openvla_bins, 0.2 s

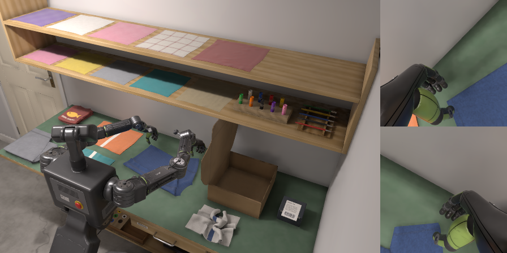R 32 165 2051, -1 83 56, 63 -43 64, 37, tips 15 21 124, 21 73 125, 4 73 125, -13 74 122, -28 76 109. L -251 94 2143, 0 82 57, -64 44 -63, 38, tips 15 -20 124, 21 -73 125, 4 -73 125, -12 -74 121, -28 -75 109. Base. Camera 1384, 0 -82 -58

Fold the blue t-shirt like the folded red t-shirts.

128 128 127 128 128 128 99 128 128 128 128 128 128 128 128 128 128 128 128 128 128 128 128 128 127 128 128 128 101 128 128 128 128 128 128 128 128 128 128 128 128 128 128 128 128 128 128
